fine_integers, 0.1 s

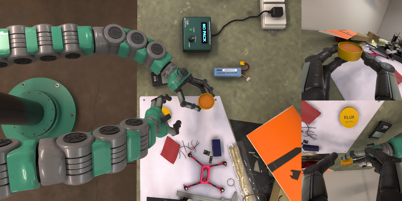R 848 -217 128, 52 25 -81, -30 95 10, 69, tips 0 -44 146, 12 43 147, -12 41 147. L 965 -200 87, 58 -81 -3, -80 -58 15, 37, tips 0 28 145, 12 -38 147, -12 -13 142. Camera 766 -269 937, 2 13 -99, 98 -18 0
84816,-21664,12830,-3531,25162,2511,6853,0,-4359,14567,1151,4262,14674,-1151,4146,14663,96512,-19976,8745,16970,-7221,15293,3662,0,2834,14454,1151,-3808,14698,-1152,-1268,14242

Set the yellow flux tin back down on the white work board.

87892,-21390,14677,-3282,24675,2650,6876,0,-4382,14567,1151,4253,14664,-1152,4150,14649,96522,-19970,8750,16967,-7227,15293,2158,0,884,13827,1151,-808,13990,-1151,-1234,14219
